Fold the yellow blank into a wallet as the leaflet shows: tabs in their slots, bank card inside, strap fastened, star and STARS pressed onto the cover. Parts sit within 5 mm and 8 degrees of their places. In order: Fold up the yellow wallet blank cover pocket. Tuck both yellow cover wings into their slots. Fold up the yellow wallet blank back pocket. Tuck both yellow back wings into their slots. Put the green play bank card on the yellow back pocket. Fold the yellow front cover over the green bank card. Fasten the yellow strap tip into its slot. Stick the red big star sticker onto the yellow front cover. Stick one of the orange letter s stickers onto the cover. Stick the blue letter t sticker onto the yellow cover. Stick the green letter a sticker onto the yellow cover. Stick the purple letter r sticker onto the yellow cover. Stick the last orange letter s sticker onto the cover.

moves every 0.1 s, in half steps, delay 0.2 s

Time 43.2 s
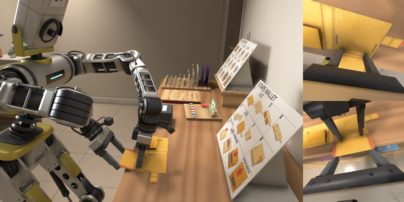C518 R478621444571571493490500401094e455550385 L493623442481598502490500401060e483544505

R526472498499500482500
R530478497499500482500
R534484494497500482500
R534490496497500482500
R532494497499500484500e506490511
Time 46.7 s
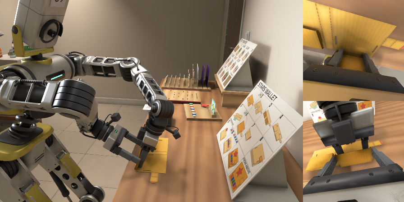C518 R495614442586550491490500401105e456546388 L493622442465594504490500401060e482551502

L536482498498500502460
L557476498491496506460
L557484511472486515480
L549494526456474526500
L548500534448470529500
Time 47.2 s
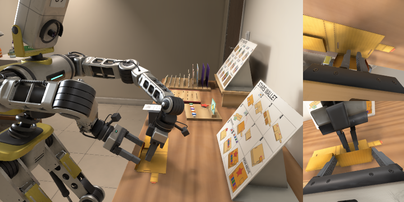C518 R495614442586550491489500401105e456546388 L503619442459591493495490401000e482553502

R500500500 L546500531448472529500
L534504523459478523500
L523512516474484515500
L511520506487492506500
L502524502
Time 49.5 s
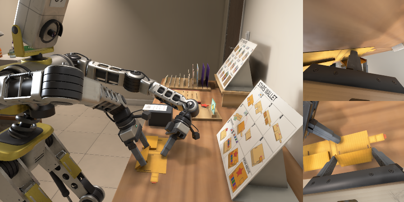C518 R499617441541591496490500401105e452535383 L514621450447567447524452416000e484567516

R512512500504500536500
R510514498504500536500
R508514501504500534500
R506510501501500520500
hold
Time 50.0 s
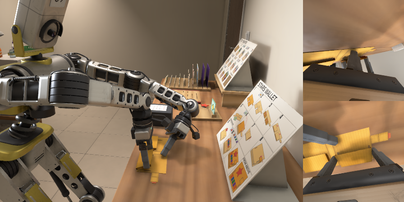C518 R501620441508600499489500401105e456541388 L514621450447567447524452416000e484567516

hold
hold
hold
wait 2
R504502499500498502500
R504502499501498506500
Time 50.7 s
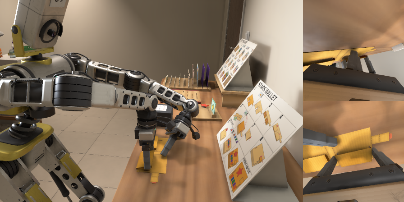C518 R502620441505600499489500401105e456542388 L514621450447567447524452416000e484567516

R504502499501498508500
R504504499501498508500
R504504499499500506500
R504504499499500504500
hold
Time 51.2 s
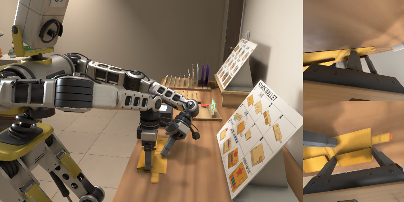C518 R502620441499600501490500400105e457543390 L514621450447567447524452416000e484567516

R502504500
R502504500500500500500
hold
hold
hold
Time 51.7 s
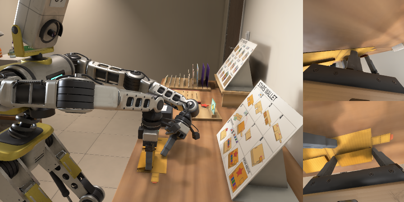C518 R502621441497600501490500400105e457544390 L514621450447567447524452416000e484567516

hold
R502502500498498502500
R502504498499498508500
R500508500500500514500
R500510500501500516500
R502508500500500514500
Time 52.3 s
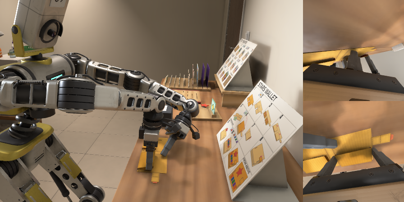C518 R503621441493600501491500400105e458545392 L514621450447567447524452416000e484567516

R500506500500500512500
R500506500500500512500
R500506500502500512500
R500506500502500512500
hold
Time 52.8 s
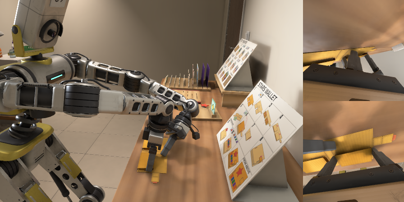C518 R502622441480598502491500400105e460549396 L514621450447567447524452416000e484567516

hold
hold
R500504500500500500490 L498502498
R500504500500500500490 L498490500
R500502500500500500490 L502478510
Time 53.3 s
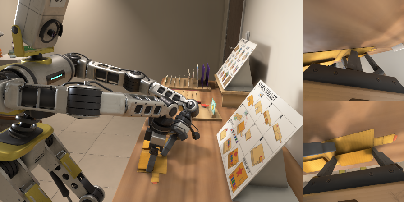C518 R502622441476597503491501400104e460550397 L514621450447567447524453415000e484567516

R500502500500500500507 L508470523e508476521
L511462539e508470535
R500500500 L509454551502500498540
L509450567510494488540
L510448580519488479540
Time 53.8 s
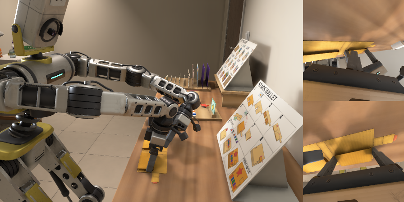C518 R502622441476597503491501400104e460550397 L515612458448568448524453415000e486560526

R503500506500508500500 L510450592525484467540
R507500515500518500500 L511452598533480458540
R510500523500524500500 L511454602537478453540e459410594
R510500525500526500500 L512456605539478453530
R511500527500528500500 L513464609539476453500
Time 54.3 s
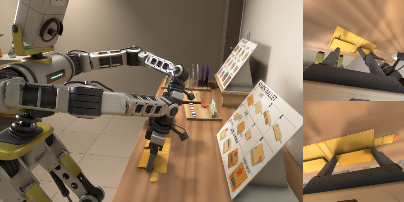C518 R504622443476597505480500402104e461550399 L519599483483591463526468409109e480539556

R513500526500530500500 L513470613539476453500
R511500527500530500500 L515478621539476453500
R510500525500528500500 L515484625539476453500e448476553
R512500524500528498500 L514492629539478453500e452498553
R513500526500530498500 L514496631541478454500e457528556
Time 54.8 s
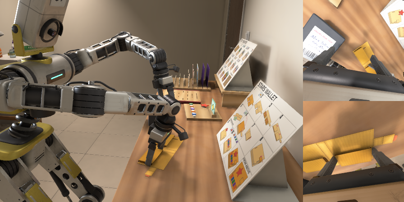C518 R506622451478597511454500411104e462552403 L522591515531595499537487408110e465528574

R510500525500526500500 L515500633539476455500e460550553
R509500519502522500500 L514502631537476455500e460556549
R506496511507514495500 L511502612532480462500e466550538
R503492504514506489500 L506500584526484471500e476538524
R500486498521502482500 L502500548517490483500e486516513
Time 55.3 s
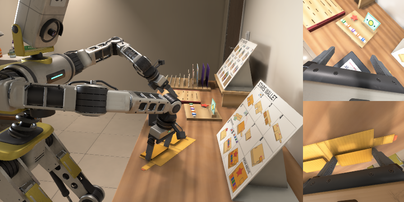C518 R509622456483597518436503423104e462551405 L526591549562569537552498415110e453539588

R497482496527500477500e477486425 L501500520e495506505
R495480495528500475500 Le500502500
R495482495529500477500 L500500500500500500500
R495484495529500477500
R495484493529500477500 L500500500
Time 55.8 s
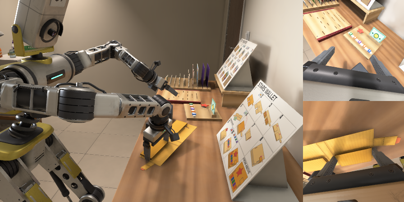C518 R508617455503592540439534428104e455549386 L526591555566561544556500417110e451542590

R495486493523498482500
R495492495516500487500
R500500500504500497500
R503506504489500508500
R505512507481500518500
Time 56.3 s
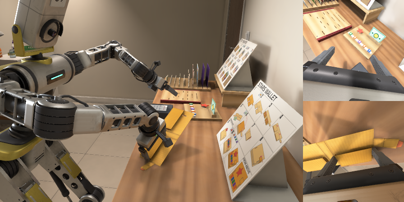C518 R507615454515582555445553436104e449553375 L526590555566561544556500417110e451542590

R505516507473500523500
R505518505471500523500
R505518505471500523500
R505518505471500523500
R505518503473500523500
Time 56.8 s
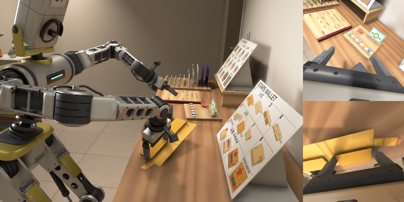C518 R509619456497594534437525426104e458550390 L526590555566561544556500417110e451542590

R502516502477500518500
R500512502482500513500
R500508502489500508500
R500502500496500503510
hold
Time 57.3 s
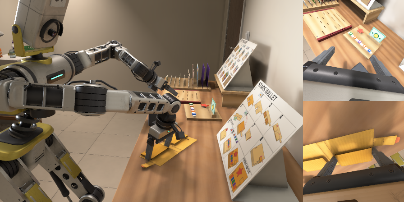C518 R509622456482597516435501424104e462552406 L526591555566561544556500417110e451542590

R500498500
R500476502500498498500
R500446502501496496500
R499434504509484482500
R493442509517468467500e481448438
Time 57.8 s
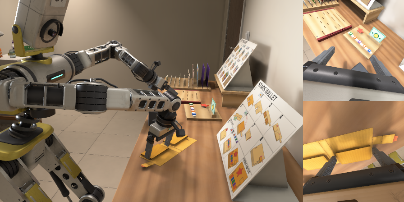C518 R509617456483597516436502423110e462548405 L526591555566561544556500417110e451542590

R492448514521460456500e473456425
R491452518520458452460
R491452518522456452460
R489452518523456454460
R489452518521458454460
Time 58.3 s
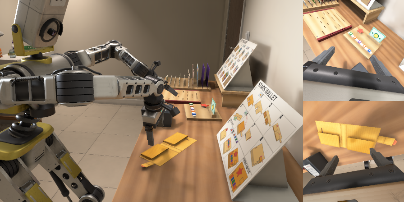C518 R507602460514593533475535410069e455539387 L526591555566561544556500417110e451541590

R489450518521458454460
R487450518523458454471
R485452519521458456500
R487458516518464460500
R492468512513474469500
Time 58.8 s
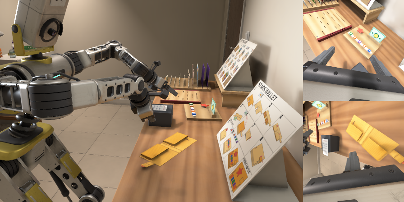C518 R504588465532573560531551420000e446542372 L526590555566561544556500417110e451541590

R495482505509484482500
hold
hold
hold
B500500501
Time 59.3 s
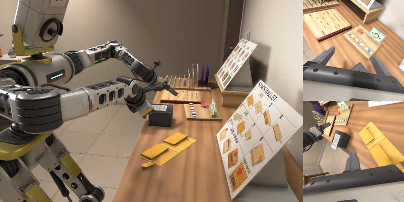C518 R502584467534564569549551429000e444545369 L526591555566561544556500417110e451541590

B500500506
B500500514
B500500523
R500500502 B500500532
L498500502 B500500540
B500500548
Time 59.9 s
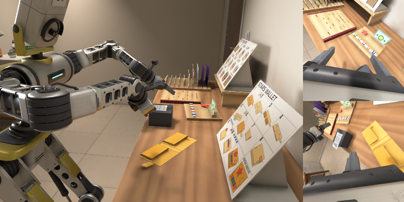C518 R503584474530564571553551432000e451545373 L521590564563561548561500421110e444541594

R500498502 B500500555
B500500561
L500500502 B500500567
B500500571
R498500500 L498500500500498500500 B500500575
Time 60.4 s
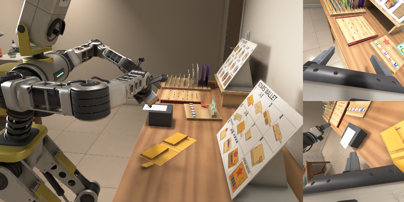C518 R500584500513564576566551445000e472545389 L498591591551561561577500436110e416541603

B500500578
B500500580
B500500581
R500500500 B500500581
B500500580
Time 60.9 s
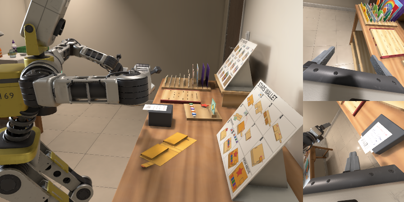C518 R488584532491564576580551467000e493545418 L459591618530561573593500462110e378541606

B500500578
B500500574
B500500570
B500500565
B500500560
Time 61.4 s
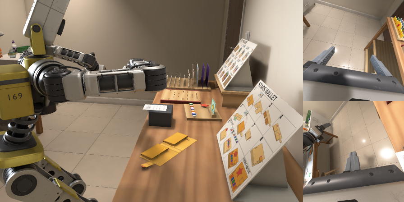C518 R468584558469564570586551492000e506545450 L415591633508561579600500490110e341541597

B500500554
R502500500 B500500546
L502500502 B500500538
B500500530
L502500500 B500500522
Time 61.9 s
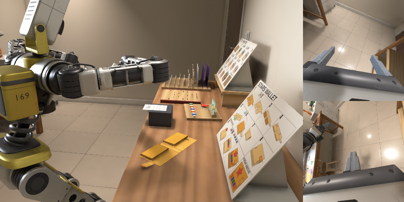C518 R450584572456564563586551508000e508545474 L384591635493561579600500510110e318541586

R502500498 B500500513
L502500500500502500500 B502500504
B511500500
B525500500
B540500500
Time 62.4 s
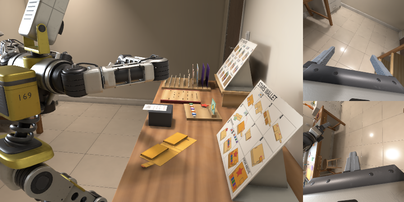C518 R447584575453564561585551512000e509545480 L378590636490561579599500513110e314541584

B550500500
B555500500
B554500501
B548500501
B537500500
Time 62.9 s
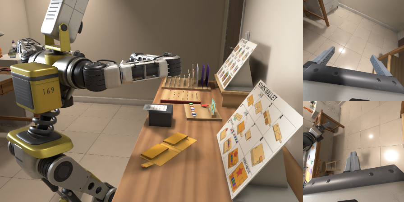C518 R463584596453564561585551512000e526545500 L395591657490561578599500513110e330541605

B523500500
B508500499
B499500496
B497500490
B499500483
